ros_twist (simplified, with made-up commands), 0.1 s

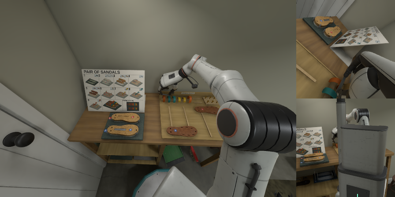R 495 490 889, 17 15 -97, -67 75 0, 26, tips 21 34 177, 22 99 178, 9 64 89, -14 60 79, -31 59 72. Base. Head 43 46. Camera 0 213 1403, 51 47 -72, 68 -73 0

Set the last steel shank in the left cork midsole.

twist: {linear: {x: -0.219, y: 0.009, z: 0.000}, angular: {x: 0.02, y: -0.03, z: 0.11}}
gripper: {position: 0.011}
thumb: {thumb_x: 0.000, thumb_y: 0.000, thumb_z: 0.000}
index: {index_x: 0.000, index_y: 0.000, index_z: 0.000}
middle: {middle_x: 0.000, middle_y: 0.000, middle_z: 0.000}
ring: {ring_x: 0.000, ring_y: 0.000, ring_z: 0.000}
little: {little_x: 0.000, little_y: 0.000, little_z: 0.000}
cmd_vel: {linear: {x: 0.000, y: 0.000}, angular: {z: 0.00}}
head: {pan: 0.00, tilt: 0.00}
